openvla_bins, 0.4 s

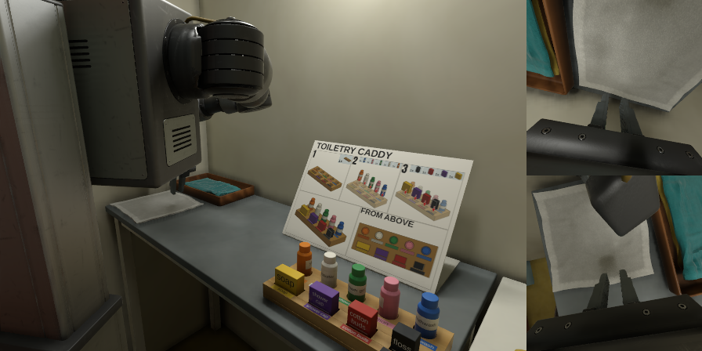R -302 48 1105, -19 83 52, 70 -25 66, 20. L -425 15 1229, -19 83 52, -70 26 -67, 20. Camera 1219, -1 -96 -27

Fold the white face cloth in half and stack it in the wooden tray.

116 139 122 122 126 136 47 117 140 122 122 126 135 47
